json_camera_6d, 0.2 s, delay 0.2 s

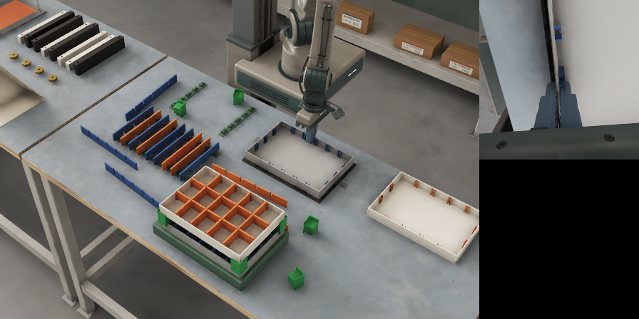R 214 -65 1960, 0 72 69, -63 54 -57, 3. Base. Camera 1345, 0 -72 -70
{"arm": {"position": [0.214, -0.065, 1.960], "rotation": [0.779, 0.436, -0.451, -0.627, 0.536, -0.565], "gripper": 0.003}, "base": [0.000, 0.000, 0.000]}

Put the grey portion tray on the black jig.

{"arm": {"position": [0.214, -0.065, 1.959], "rotation": [0.779, 0.436, -0.451, -0.628, 0.536, -0.565], "gripper": 0.019}, "base": [0.000, 0.000, 0.000]}
